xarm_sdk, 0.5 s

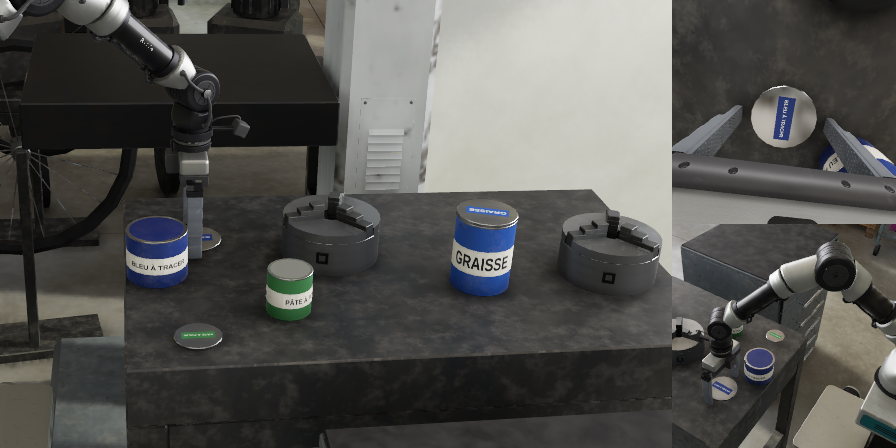R 520 260 15, 0 0 -100, 0 -100 0, 128. Camera 417 -1531 900, 18 88 -43, 98 -17 6
arm.set_servo_cartesian([519.9, 259.9, 14.9, 180.0, 0.0, 0.0])
arm.set_gripper_position(850)

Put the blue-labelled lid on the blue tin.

arm.set_servo_cartesian([519.9, 259.9, 13.9, 180.0, 0.0, 0.0])
arm.set_gripper_position(584)
